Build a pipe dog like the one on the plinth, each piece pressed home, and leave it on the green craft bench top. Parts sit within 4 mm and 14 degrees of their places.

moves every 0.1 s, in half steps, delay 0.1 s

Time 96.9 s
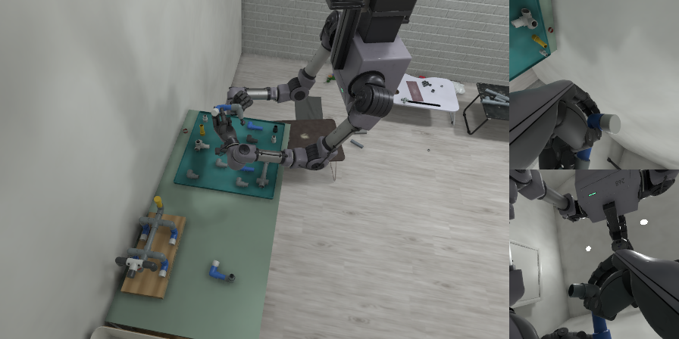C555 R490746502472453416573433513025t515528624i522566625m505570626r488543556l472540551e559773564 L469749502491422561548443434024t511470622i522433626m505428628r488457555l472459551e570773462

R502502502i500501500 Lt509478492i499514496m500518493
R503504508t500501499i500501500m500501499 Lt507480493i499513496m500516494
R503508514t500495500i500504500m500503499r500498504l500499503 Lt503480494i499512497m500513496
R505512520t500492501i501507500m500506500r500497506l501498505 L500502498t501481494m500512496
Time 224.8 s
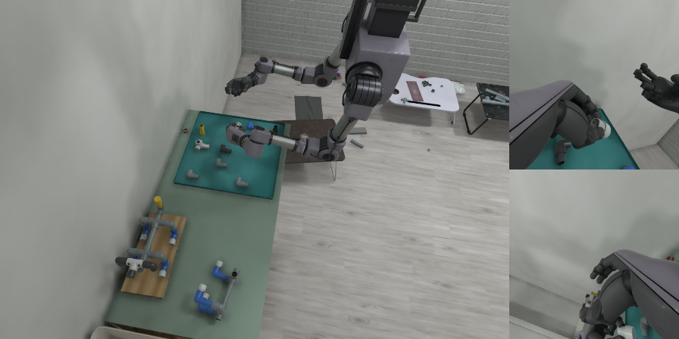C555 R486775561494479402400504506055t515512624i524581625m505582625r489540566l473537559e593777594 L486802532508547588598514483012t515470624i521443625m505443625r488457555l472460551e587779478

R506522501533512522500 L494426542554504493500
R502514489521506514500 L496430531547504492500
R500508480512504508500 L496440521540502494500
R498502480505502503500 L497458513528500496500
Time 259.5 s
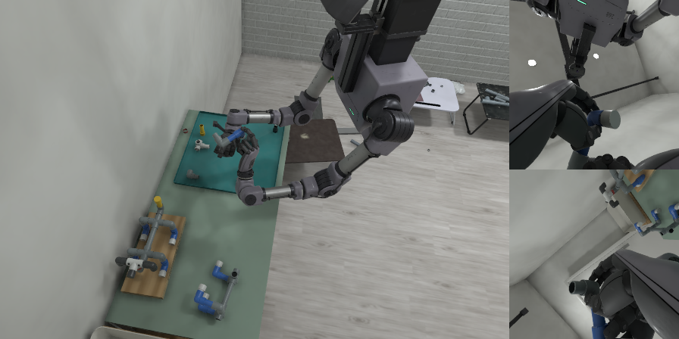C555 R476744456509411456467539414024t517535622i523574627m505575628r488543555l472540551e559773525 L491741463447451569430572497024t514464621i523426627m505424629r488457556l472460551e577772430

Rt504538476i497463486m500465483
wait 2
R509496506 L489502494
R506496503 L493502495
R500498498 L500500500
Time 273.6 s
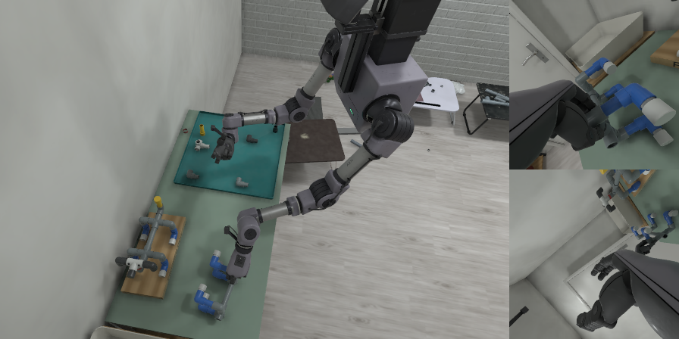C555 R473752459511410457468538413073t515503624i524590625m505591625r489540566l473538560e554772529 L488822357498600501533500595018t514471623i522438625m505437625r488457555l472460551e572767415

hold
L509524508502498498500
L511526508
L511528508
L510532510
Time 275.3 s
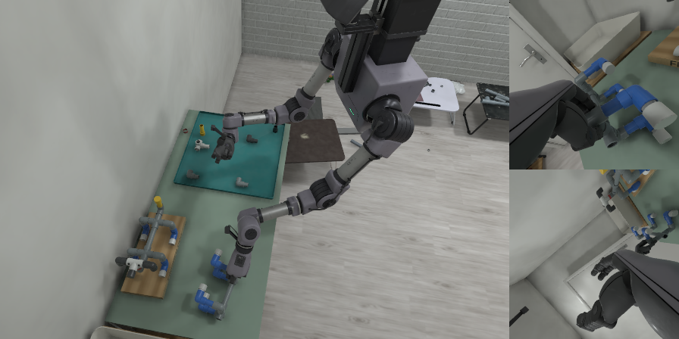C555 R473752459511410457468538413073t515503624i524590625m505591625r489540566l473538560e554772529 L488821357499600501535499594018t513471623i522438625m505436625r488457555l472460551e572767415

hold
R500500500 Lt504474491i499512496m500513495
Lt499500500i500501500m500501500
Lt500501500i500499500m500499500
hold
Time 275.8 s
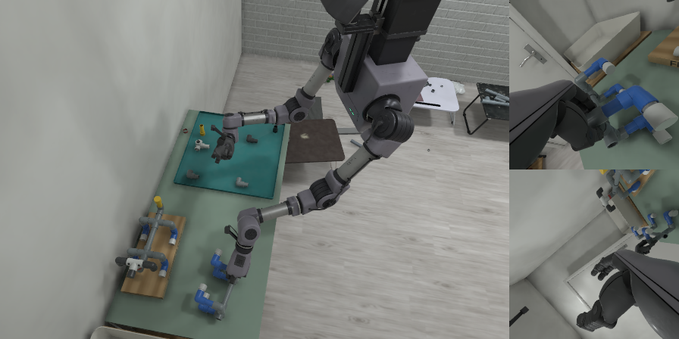C555 R473752459511410457468538413073t515503624i524590625m505591625r489540566l473538560e554772529 L488821357499600501535499594021t513473624i522437625m505436625r488457555l472460551e572767415

R500502500 Lt500499500i500499500m500499500
Lt500500499i500499500m500499500
L502496500t500504499i500495500m500495500r500500501
L502488500t501508500i501490500m500491500r500502505l500501504
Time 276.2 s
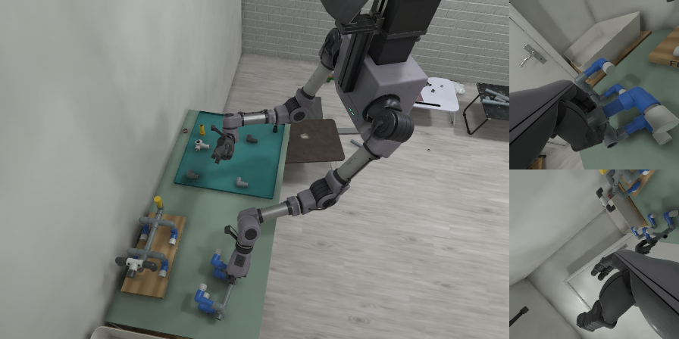C555 R473752459511410457468538413073t515503624i524590625m505591625r489540566l473538560e554772529 L488821357499600502535499594025t513474624i522435625m505434625r488457555l472460551e572767415

L500466500t502511501i501487500m500489500r500501505
L498446498t502509501i501489500m500490500r500501505l500501504
L500446498i500495500m500495500r500501505l500501504
L502458500t500502500r500501505l500501504
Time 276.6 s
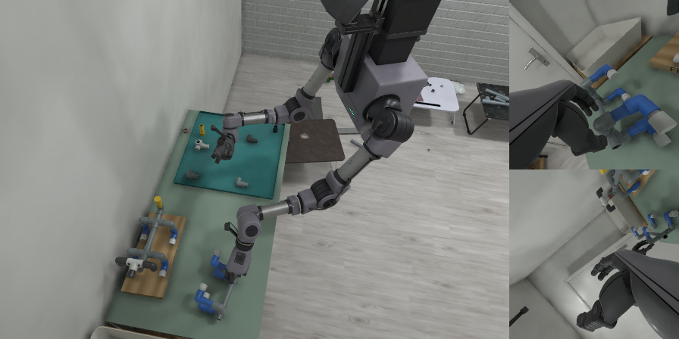C555 R473752459511410457468538413073t515503624i524590625m505591625r489540566l473538560e554772529 L488813357498600501535499594048t515485624i523422625m505422625r488458561l473461555e572767415

L502478500r500501504l500501504
hold
Ll500501501
Lt500499500
Lt500498500i500501500m500502500
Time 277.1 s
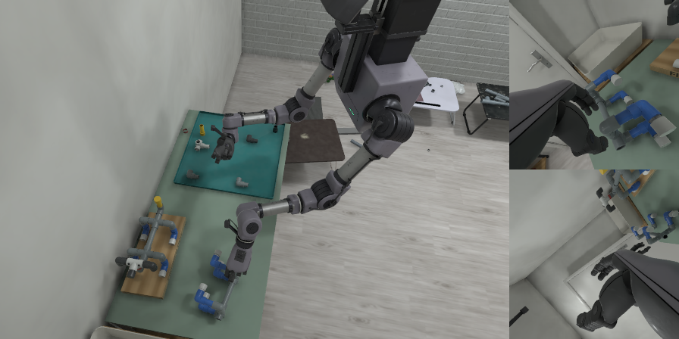C555 R473753459511410457468538413073t515503624i524590625m505591625r489540566l473538560e554772529 L489809357499600502535499594049t515486624i523421625m505421625r489460566l473463559e572767414

L498504500498500500500t500495500i500505500m500505500
L498510500t500495500
L500520502497500495500i500505500m500505500
L500530502493500493500t500496500i500504500m500505500
L495536503491502494500i500504500m500505500
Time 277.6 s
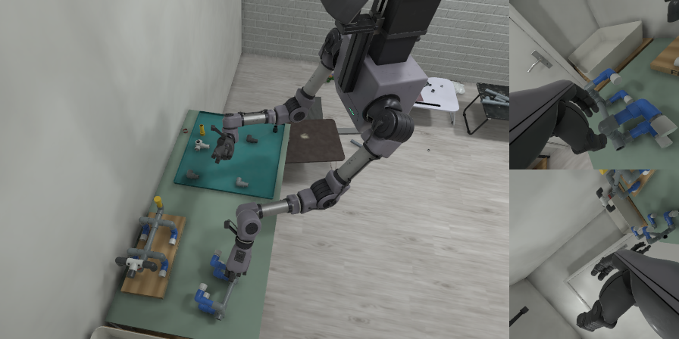C555 R473753459511410457468538413073t515503624i524590625m505591625r489540566l473538560e554772529 L489812357501600499535500594039t515481624i523427625m505427625r489460566l473463559e571767415

L497540504491502494500t500497500i500504500m500505500
L500534502493500493500t500497500i500504500m500505500
L500528502495500495500t500496500i500504500m500505500
L498518502496502497500t500496500i500504500m500505500
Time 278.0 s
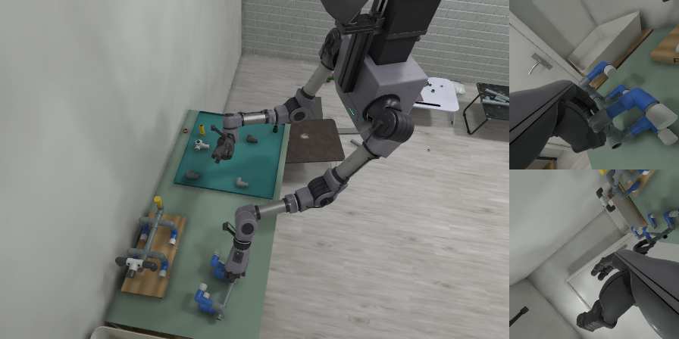C555 R473753459511410457468538413073t515503624i524590625m505591625r489540566l473538560e554772529 L488819358505600494535504593031t515478624i522431625m505432625r489460566l473463559e569766417

L500510502t500496500i500504500m500505500
Lt500496500i500504500m500501500
Lt500501500i500504500
Li500505500
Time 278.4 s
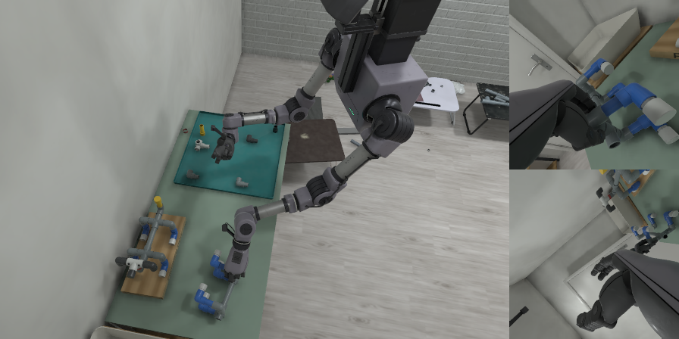C555 R473753459511410457468538413073t515503624i524590625m505591625r489540566l473538560e554772529 L488821358507599492536505593023t515474624i522436625m505436626r489460566l473463559e569766417

L500502500t501489498i500504499m500506498
Lt504467488i499514495m500516493r500500498l500499498
Lt505458481i499518492m500520490r500500497l500500497
Lt505460482
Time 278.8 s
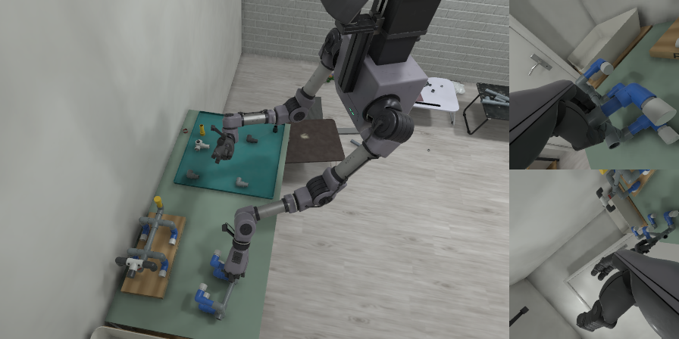C555 R473753459511410457468538413073t515503624i524590625m505591625r489540566l473538560e554772529 L488821358507599492536505593020t515473624i522438625m505437625r489460565l473462559e568766417

Li498519492m500520490r500500497l500500498
Li498520492m500521490r500500497l500500498
Lt506460481l500500498
Lt506459480i498521491m500522489r500500497l500500498
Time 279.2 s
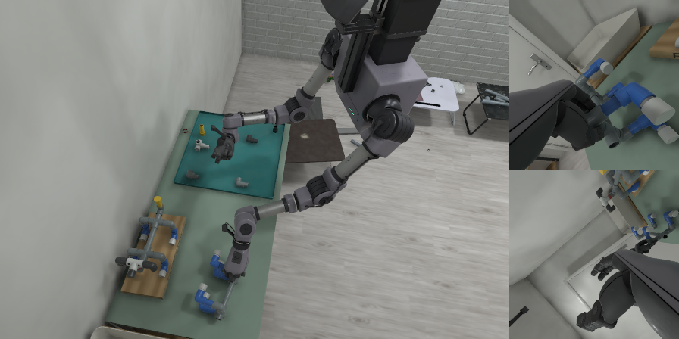C555 R473753459511410457468538413073t515503624i524590625m505591625r489540566l473538560e554772529 L488821358507599492536505593019t514472624i522438625m505437625r489460560l473462555e568766417

Lt506458479l500499498
Lt506457478m500523488r500499497l500499498
Li498522490l500499498
Lt507456477i498523490m500524488r500499498l500499498
Lt507455476m500524487r500499499
Lt508454475i498524489m500525487r500499499l500499499
L500500498t508454474m500525486r500499499
Lt508453473i498525488m500526486
hold
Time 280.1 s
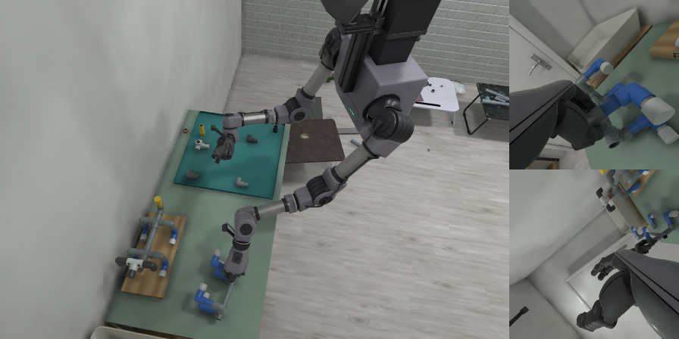C555 R473753459511410457468538413073t515503624i524590625m505591625r489540566l473538560e554772529 L488821358507599492536505593018t514471624i522438625m505437625r488458556l472460551e569766417

Lt508452472i498526488m500527485
Lt509451471
Lt509450469i498527487m500528484
L502500498502500502500
L502500498505498505500
L505502497509498508500
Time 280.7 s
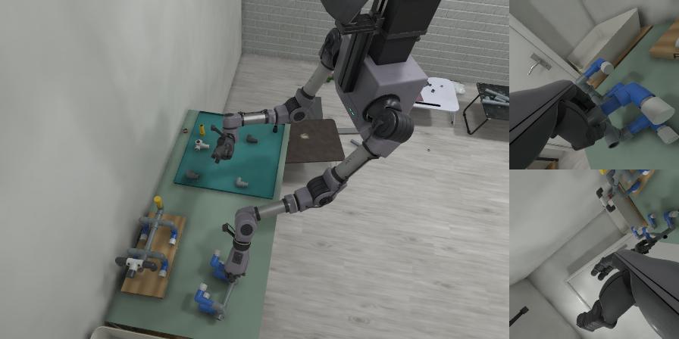C555 R473753459511410457468538413073t515503624i524590625m505591625r489540566l473538560e554772529 L488821357505600494536504593018t514471624i522438625m505437625r488457556l472460551e569766417

L507502497508500510500
L506500499508500510500
L504502499
L502506500504498503500
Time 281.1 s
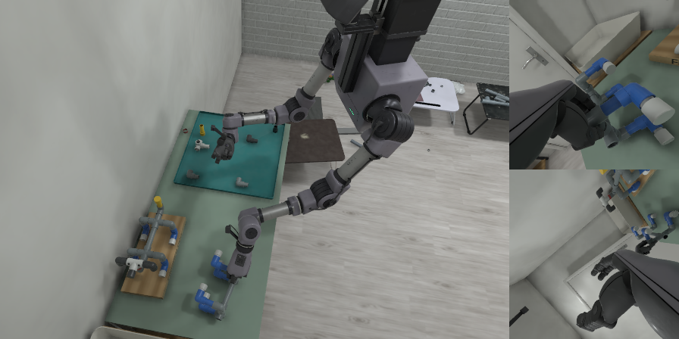C555 R473753459511410457468538413073t515503624i524590625m505591625r489540566l473538560e554772529 L489821357499600500535501594018t514471624i522438625m505437625r488457556l472460551e572767416

L502510500
L504512501502498500500
L504514503
hold
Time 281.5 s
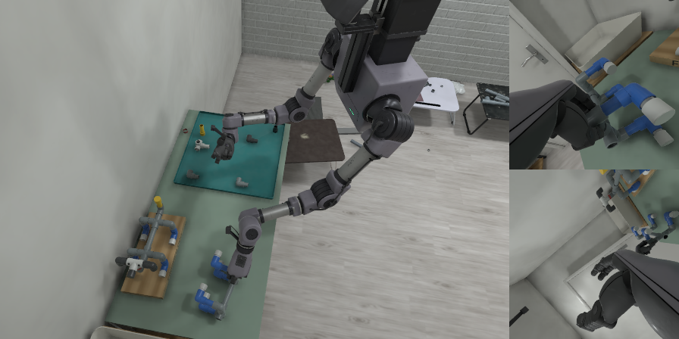C555 R473753459511410457468538413073t515503624i524590625m505591625r489540566l473538560e554772529 L489822357498600500534501594018t514471624i522438625m505437625r488457556l472460551e573767415

hold
L506516503
L506518503
L507520505
hold
R502500502 L507522505
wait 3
L509524506
L511528506
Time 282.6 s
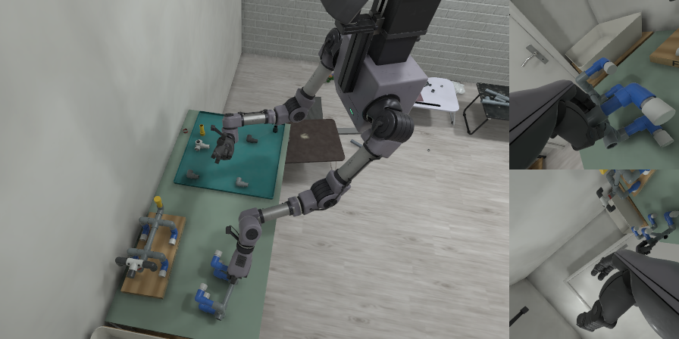C555 R473752459511410457468538413073t515503624i524590625m505591625r489540566l473538560e554772529 L489822357497600500534501594018t514471624i522438625m505437625r488457556l472460551e573768415

L511532508
L513534508
hold
hold
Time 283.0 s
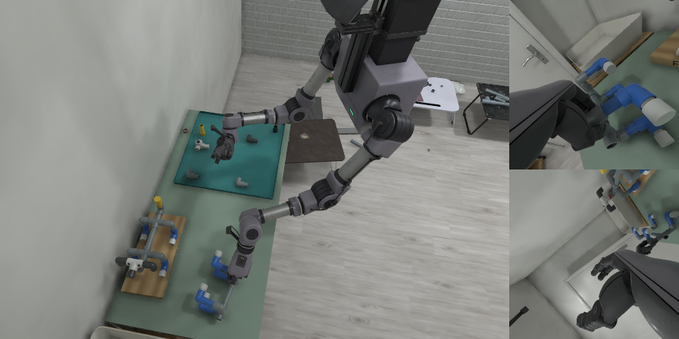C555 R473752459511410457468538413073t515503624i524590625m505591625r489540566l473538560e554772529 L489822357497600500534501594018t514471623i522439625m505437625r488457556l472460551e574768415

hold
L509528508
L507524507502502498500
L505514505502504498500
L504506503502506498500
L500500502500504498500
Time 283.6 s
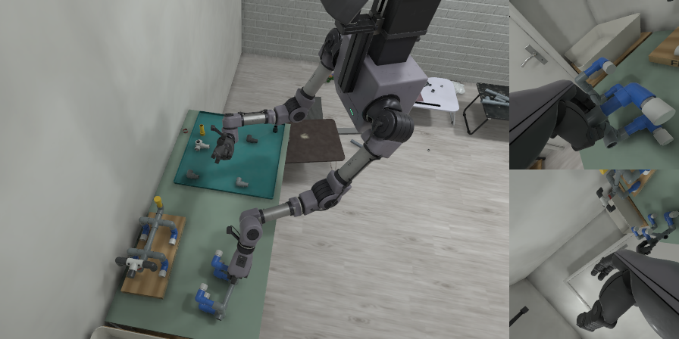C555 R473752459511410457468538413073t515503624i524590625m505591625r489540566l473538560e554772529 L489822357497600500536501593018t514471624i522438625m505437625r488457556l472460551e574768415

L500498502500504498500
L498498502
hold
hold
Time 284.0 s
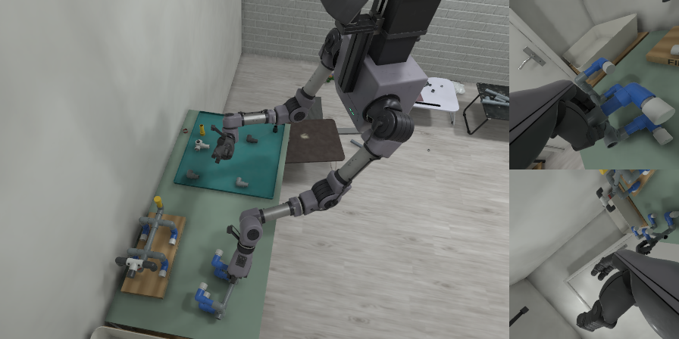C555 R473752459511410457468538413073t515503624i524590625m505591625r489540566l473538560e554772529 L489822357498600500538500593018t514471624i522438625m505437625r488457556l472460551e574768415

L500498500
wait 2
Lt505459480i498520491m500521489
R500498498 Lt501485496i499507498m500508497
R500500500 Lt500501500i500499500m500500501
Lm500499500
Li500499500
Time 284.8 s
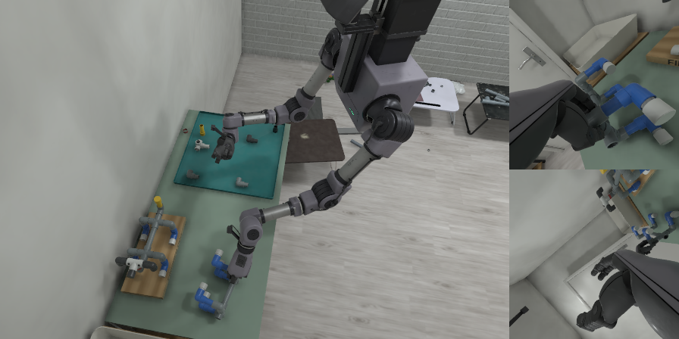C555 R473752459511410457468538413073t515503624i524590625m505591625r489540566l473538560e554772529 L489821357498600500538500593021t514473624i522438625m505437625r488457556l472460551e574768415

Lt500499499m500499499
L500496500t500501500i500497500m500497500
L500488500t500505500i501493500m500493500r500501503l500501502
L500466498t501508500i501489500m500490500r500502506l500501504
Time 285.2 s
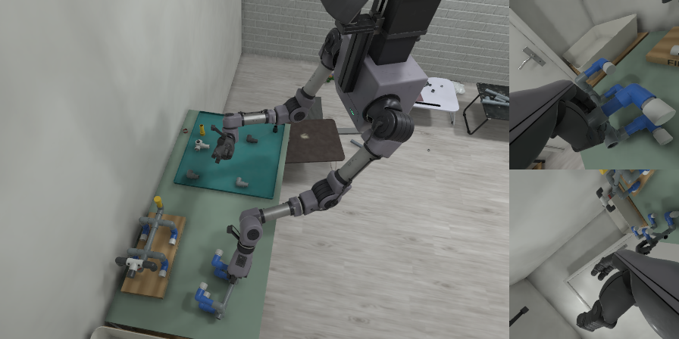C555 R473752459511410457468538413073t515503624i524590625m505591625r489540566l473538560e554772529 L489821357498600501538500593026t514475624i522435625m505434625r488457556l472460551e574768415

L500446498t501509500i501488500m500489500r500502508l500501505
L500446500t501507500i501490500m500492500l500501505
L500460500i500495500r500501504l500501504
L500478500r500500503l500501503
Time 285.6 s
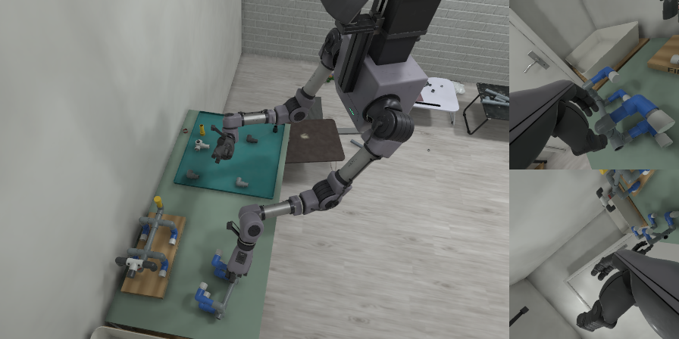C555 R473752459511410457468538413073t515503624i524590625m505591625r489540566l473538560e554772529 L489811357498600501538500593047t515484624i523422625m505422625r489460564l473462557e574768414

hold
Ll500500501
Ll500500501
Lt500498500i500501500m500502500
L503502496502504498500t500495500i500505500m500505500
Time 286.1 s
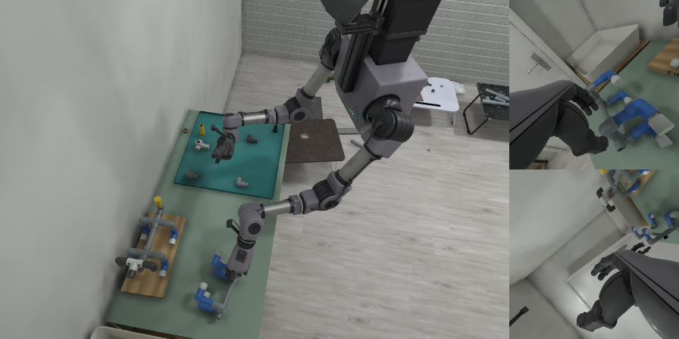C555 R473752459511410457468538413073t515503624i524590625m505591625r489540566l473538560e554772529 L489809357498600501538500593049t515486624i523421625m505421625r489460566l473462559e574768414

L505502495503510496500
L508502489505520495500t500496500i500502500m500502499
L511504486507530493500t501481497i499508499m500508498r500500498l500500498
L512502480510540492500t500499500i500501500m500501500r500501500l500501500
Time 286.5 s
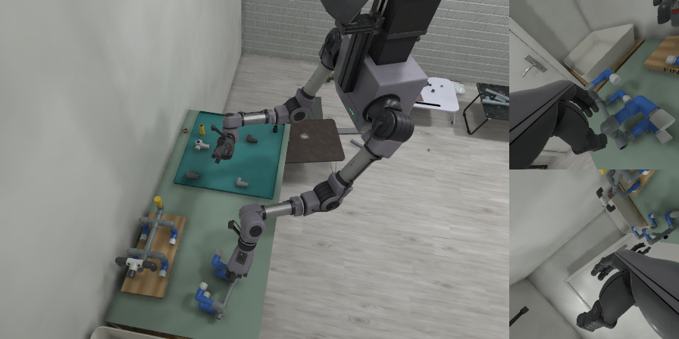C555 R473752459511410457468538413073t515503624i524590625m505591625r489540566l473538560e554772529 L490809356501600503545497589040t515481624i523425625m505426625r489460566l473462560e575768412

L514498478510550492500t500492499i500505500m500505500r500500499l500500499
L514490478509556496500t499509501i500497500m500496501r500500501l500500501
L514488480507560497500i500498500
L511484484504562501500
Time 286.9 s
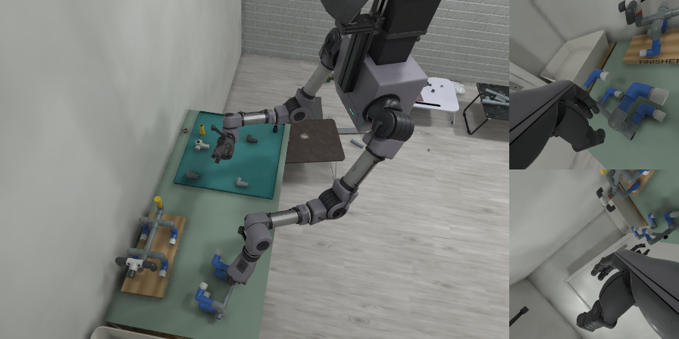C555 R473752459511410457468538413073t515503624i524590625m505591625r489540566l473538560e554772529 L494808352509599508576488564032t515475623i523428625m505429625r489460565l473463559e581766399

L510480490504562503500t500503501
L513478494501560504500
L515478497499560508500
L514478501498558510500
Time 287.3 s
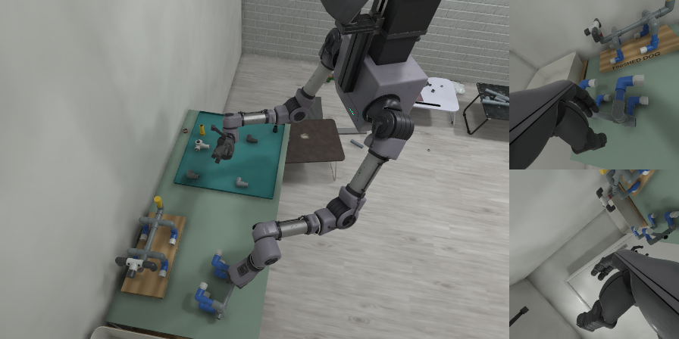C555 R473752459511410457468538413073t515503624i524590625m505591625r489540566l473538560e554772529 L496805350510599505595489529039t515480624i523426625m505426625r489460566l473463559e585764392

L513478505500556510500
L511482506500546510500
L511484506498538510500
L507488505499526506500
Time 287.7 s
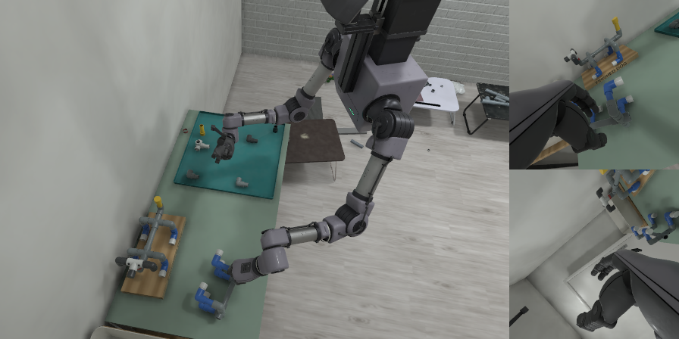C555 R473752459511410457468538413073t515503624i524590625m505591625r489540566l473538560e554772529 L499800350504600501599496489039t515480625i523426625m505426625r489460566l473463559e591760384

L503492505499516504500
hold
hold
hold
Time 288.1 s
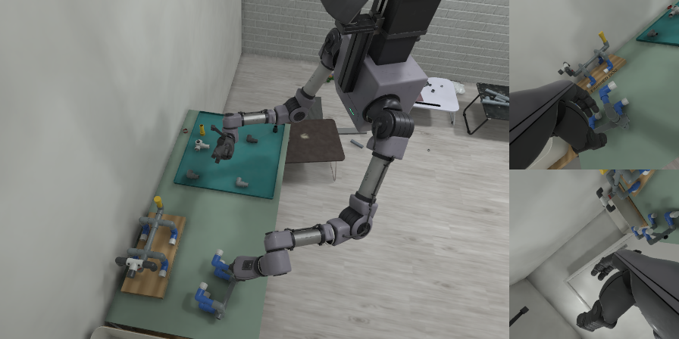C555 R473752459511410457468538413073t515503624i524590625m505591625r489540566l473538560e554772529 L500798351500600499597500475039t515480625i523426625m505426625r489460566l473463559e593759381

hold
B500501499
B501510492
B503525481
B505539469
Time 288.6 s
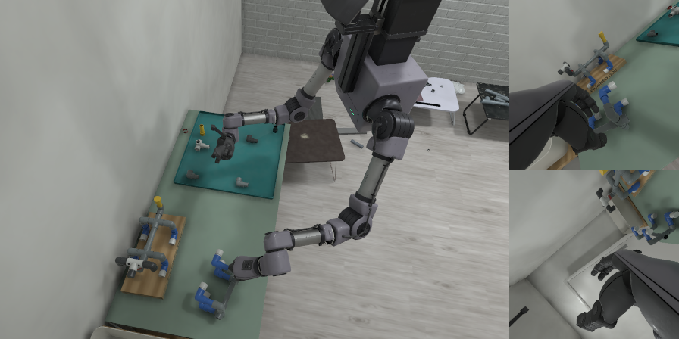C555 R473753459511411457466538414073t515503624i524590625m505591625r489540566l473538560e555772526 L498799351500600500597500474039t515480625i523426625m505426625r489460566l473463559e591759377

B507547463
B506545465
B505536473
B502518486
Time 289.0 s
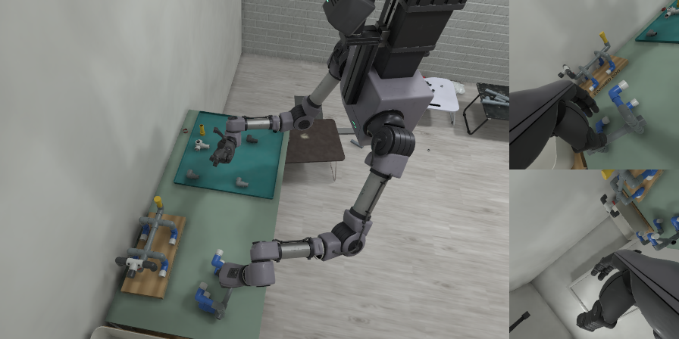C555 R472752454507410456459538417073t515503624i524590625m505591625r489540566l473538560e560772515 L487798344500600499594500465039t515480625i523426625m505426625r489460566l473463559e583759364

hold
hold
hold
hold
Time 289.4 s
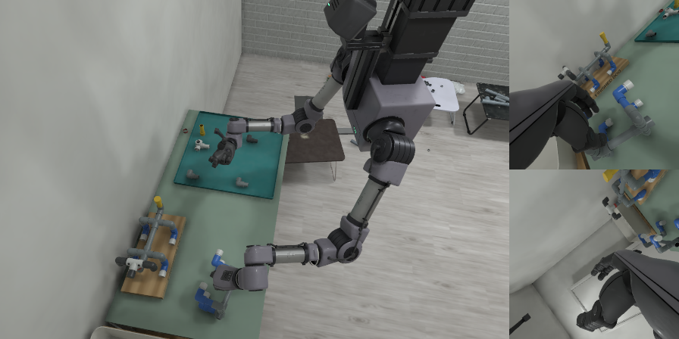C555 R472753454505410456457538418073t515503624i524590625m505591625r489540566l473538560e561772512 L484799343500600500593500463039t515480625i523426625m505426625r489460566l473463559e580759360

hold
hold
L500514500
L500528498
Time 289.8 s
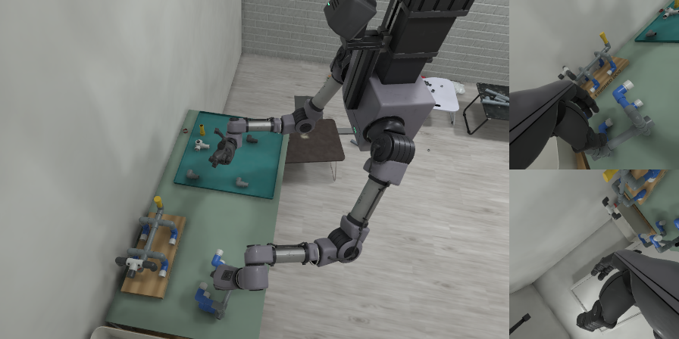C555 R472752454505410456457538418073t515503624i524590625m505591625r489540566l473538560e561772512 L484798343500600500593500463039t515480625i523426625m505426625r489460566l473463559e580759361

L500540500
L500546500
L502544500
L502534502
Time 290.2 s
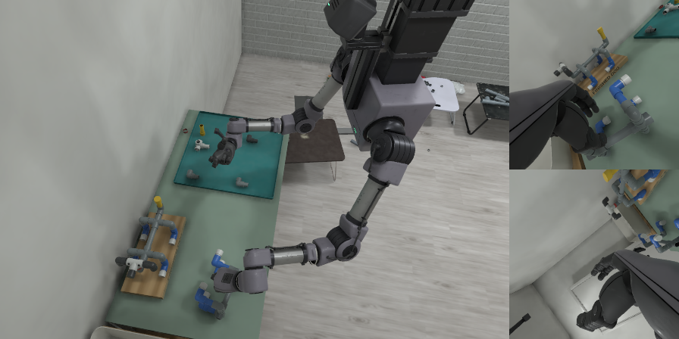C555 R472752453505410456457538418073t515503624i524590625m505591625r489540566l473538560e561772512 L484806342500600500593500463039t515480625i523426625m505426625r489460566l473463559e579761363

L502518502
L500506500
hold
hold
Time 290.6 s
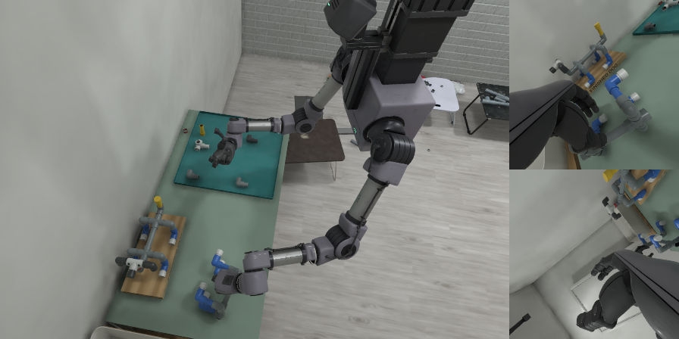C555 R472752453505410456457538418073t515503624i524590625m505591625r489540566l473538560e561772512 L484811343500600500593500463039t515480625i523426625m505426625r489460566l473463559e579762364

hold
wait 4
L500512500
L500526500
L500546502502500500500
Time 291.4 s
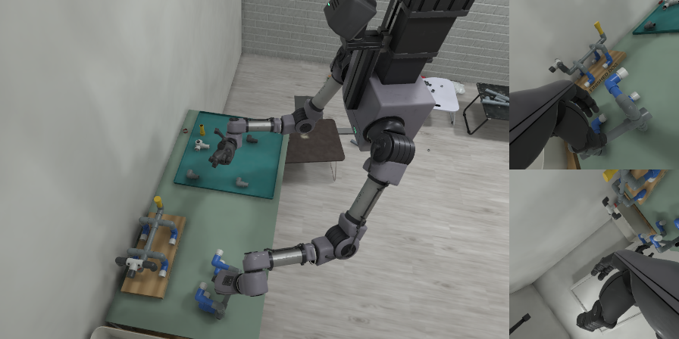C555 R472752453505410456457538418073t515503624i524590625m505591625r489540566l473538560e561772512 L484814343500600500593500463039t515480625i523426625m505426625r489460566l473463559e579762365

L500560500
L500566500
L500564500
L502556500
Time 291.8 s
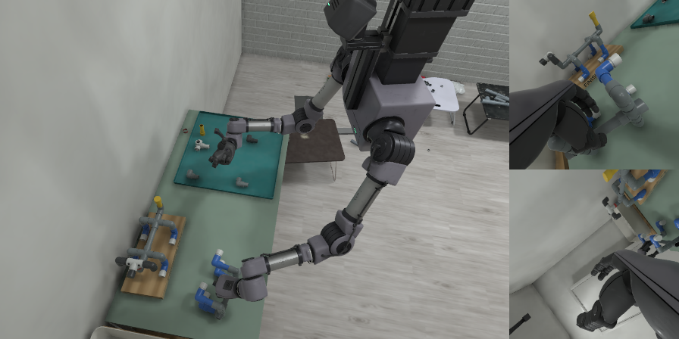C555 R472752453505410456457538418073t515503624i524590625m505591625r489540566l473538560e561772512 L484827343500600501593500463039t515480625i523426625m505426625r489460566l473463559e575762368

L502550500
L500536500
L500524500
L500510500
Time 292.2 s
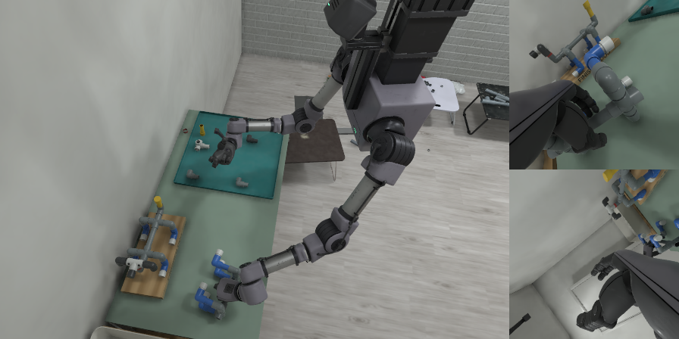C555 R472752453505410456457538418073t515503624i524590625m505591625r489540566l473538560e561772512 L484835343500600501593500463039t515480625i523426625m505426625r489460566l473463559e572762370

L500502500
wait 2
Lt500495499i500502500m500503500
L500502500t500494499i500504500m500505500
Lt500494500
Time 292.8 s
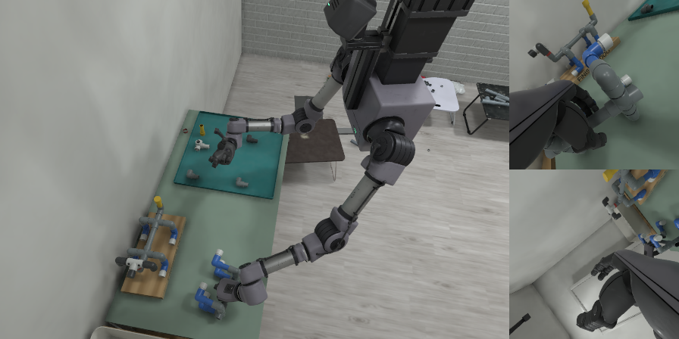C555 R472752453505410456457538418073t515503624i524590625m505591625r489540566l473538560e561772512 L484836343500600500593500463034t515477624i523428625m505428625r489460566l473463559e571762371

L500500500i500504500m500505500
L500498500t500497500i500504500m500505500
Lt500496500
Lt500496500i500504500m500505500
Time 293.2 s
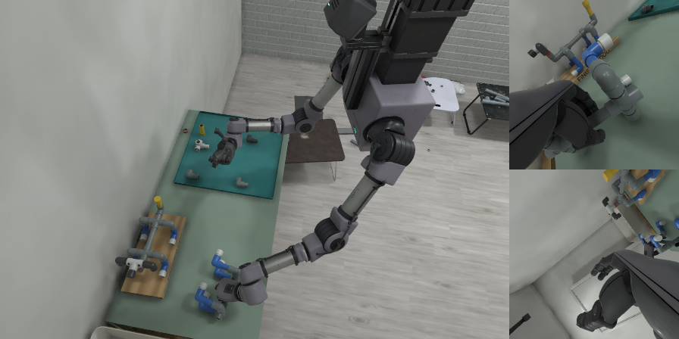C555 R472752453505410456457538418073t515503624i524590625m505591625r489540566l473538560e561772512 L484836343500600500593500463025t515473624i522432625m505434625r489460566l473463559e571762371

Li500504500m500505500
Lt500496500m500505500
Lt500496500i500504500m500505500
Lt500496500i500504500m500505500
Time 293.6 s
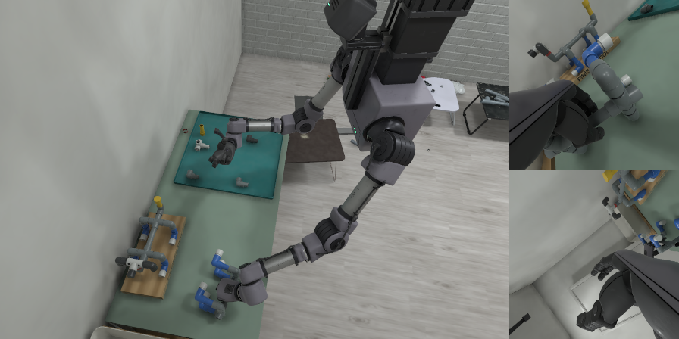C555 R472752453505410456457538418073t515503624i524590625m505591625r489540566l473538560e561772512 L484836343500600500593500463014t515468624i522437625m505440625r489460566l473463559e571762371

Lt500496500
L498498500t500496500i500504500
L496496500t500501500i500504500m500500499
L492488502t502481492i499508497m500510495r500500499l500500499
